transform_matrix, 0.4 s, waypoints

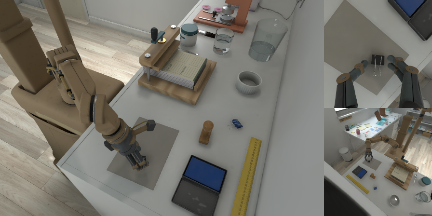R 467 -159 897, 31 16 -94, 70 -71 11, 40, tips 0 -28 122, 10 26 123, -10 27 123. Camera 640 -379 1440, -28 57 -77, 90 45 1
matrix: 0.645 0.698 0.310 0.467 0.687 -0.708 0.164 -0.159 0.334 0.107 -0.936 0.897; gripper: 0.040; thumb: 0.000 -0.028 0.122; index: 0.010 0.026 0.123; middle: -0.010 0.027 0.123

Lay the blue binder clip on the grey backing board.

matrix: 0.648 0.621 0.441 0.505 0.622 -0.766 0.163 -0.110 0.439 0.168 -0.883 0.959; gripper: 0.043; thumb: 0.000 -0.029 0.122; index: 0.010 0.028 0.123; middle: -0.010 0.028 0.124
